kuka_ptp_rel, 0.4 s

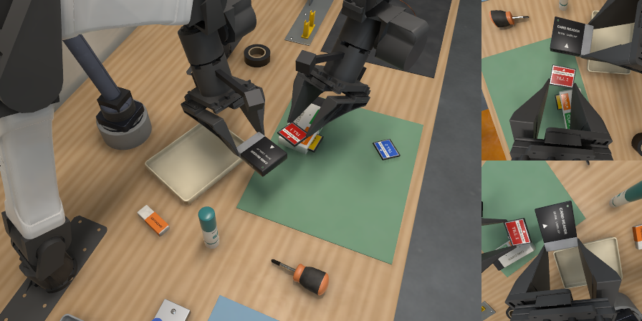R joints 70 19 92 69 110 -83, 273 -6 900, 32 -13 -94, -45 -89 -3, 54. L joints 21 20 94 65 59 83, 345 56 909, -18 -48 -86, -88 46 -7, 42. Camera 452 -402 1417, -27 54 -80, 92 40 -3

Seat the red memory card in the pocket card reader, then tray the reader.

R: GRIP(43.9)
L: PTP_REL {A1 0.54, A2 -0.24, A3 0.32, A4 -0.43, A5 -0.11, A6 0.63}
L: GRIP(31.8)
